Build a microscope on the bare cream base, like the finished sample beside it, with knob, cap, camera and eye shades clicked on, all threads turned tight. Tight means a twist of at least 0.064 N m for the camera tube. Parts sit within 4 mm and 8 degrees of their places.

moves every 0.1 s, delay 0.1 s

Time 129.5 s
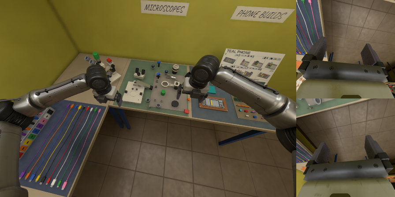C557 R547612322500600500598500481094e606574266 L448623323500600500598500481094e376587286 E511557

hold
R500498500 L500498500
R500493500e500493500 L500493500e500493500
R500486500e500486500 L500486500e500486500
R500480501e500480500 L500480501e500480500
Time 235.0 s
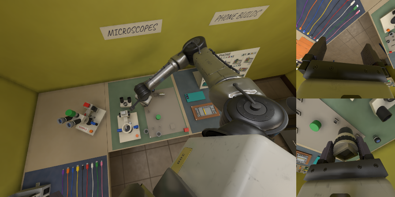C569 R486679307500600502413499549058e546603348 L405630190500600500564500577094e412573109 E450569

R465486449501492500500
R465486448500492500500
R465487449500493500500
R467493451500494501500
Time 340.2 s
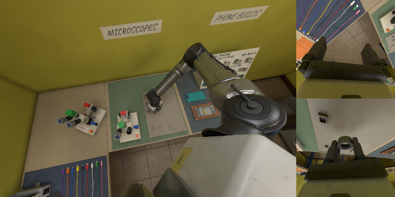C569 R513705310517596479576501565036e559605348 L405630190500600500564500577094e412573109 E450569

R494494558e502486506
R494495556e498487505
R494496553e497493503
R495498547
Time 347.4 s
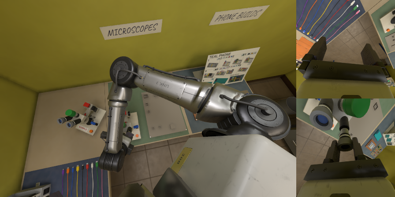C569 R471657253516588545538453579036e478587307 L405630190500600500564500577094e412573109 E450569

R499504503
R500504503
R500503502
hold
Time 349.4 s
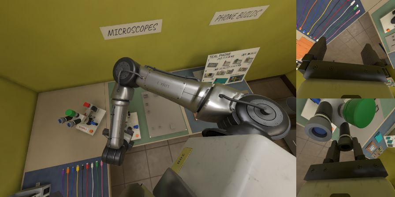C569 R470662257516588545538453579036e480589309 L405630190500600500564500577094e412573109 E450569

hold
R500500499
hold
hold
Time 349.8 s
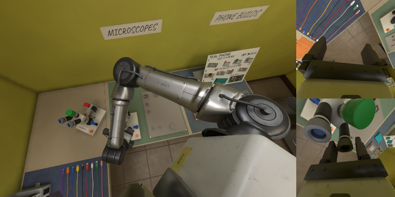C569 R470663257516588545538452579049e480589309 L405630190500600500564500577094e412573109 E450569

hold
R498488494
R496475488
R494465484
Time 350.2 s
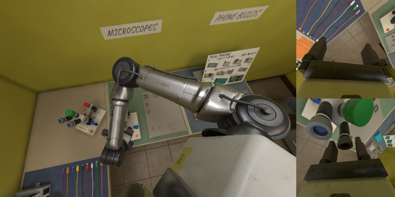C569 R470658255516588545538453579049e479587308 L405630190500600500564500577094e412573109 E450569

R494461483e487470487
R494461484e486460486
R495464486e490468488
R496471489e495480494
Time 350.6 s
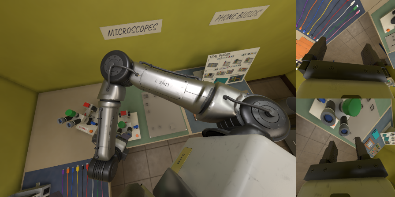C569 R467641248516588545538453579049e474574303 L405630190500600500564500577094e412573109 E450569

R498479492e497489495
R498489496e499494499
R499496499e500497501
Re500500500
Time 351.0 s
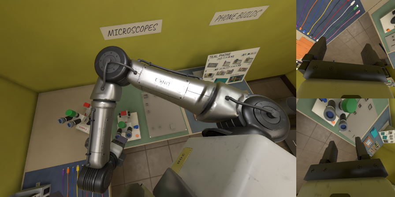C569 R466636246516588545538453579049e473571302 L405631190500600500564500577094e412573109 E450569

hold
hold
hold
hold
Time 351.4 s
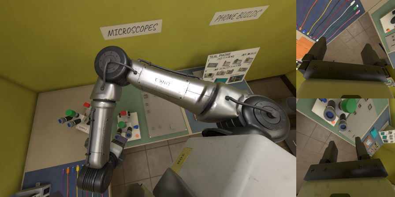C569 R467636246516588545538452579049e473571302 L405630190500600500564500577094e412573109 E450569

hold
hold
hold
hold
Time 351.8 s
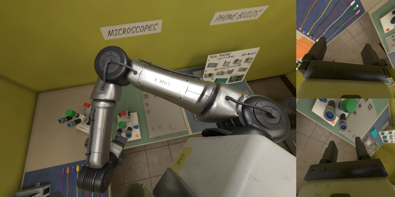C569 R467636246516588545538452579049e473571302 L405630190500600500564500577094e412573109 E450569

done
